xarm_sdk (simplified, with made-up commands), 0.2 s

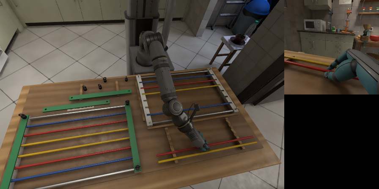R 725 111 27, 22 70 -68, 97 -10 21, 0, tips 13 31 104, 13 49 106, 5 35 60. Base. Camera 830 -222 612, -56 16 -82, 19 98 6
arm.set_servo_cartesian([725.2, 110.5, 27.5, 163.0, -44.6, 96.2])
arm.set_gripper_position(0)
arm.move_thumb(12.9, 31.2, 104.5)
arm.move_index(13.1, 48.7, 106.3)
arm.move_middle(5.2, 35.2, 59.8)
base.move(0.0, 0.0, 0.0)

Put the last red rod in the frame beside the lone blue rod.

arm.set_servo_cartesian([725.1, 110.6, 40.8, 163.0, -44.5, 96.2])
arm.move_thumb(13.0, 32.9, 104.6)
arm.move_index(13.4, 45.5, 105.4)
arm.move_middle(5.2, 35.7, 59.7)
